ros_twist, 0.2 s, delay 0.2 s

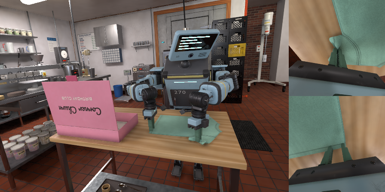R 623 -154 25, 0 0 -100, 100 0 0, 28. L 686 110 15, 0 0 -100, -84 54 0, 4. Base. Camera 1458 125 436, -91 -34 -24, -33 94 -7

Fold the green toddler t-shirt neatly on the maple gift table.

right_twist: {linear: {x: -0.008, y: 0.000, z: -0.003}, angular: {x: 0.00, y: 0.00, z: 0.00}}
right_gripper: {position: 0.036}
left_twist: {linear: {x: 0.000, y: 0.000, z: 0.000}, angular: {x: 0.00, y: 0.00, z: 0.00}}
left_gripper: {position: 0.001}
cmd_vel: {linear: {x: 0.000, y: 0.000}, angular: {z: 0.00}}
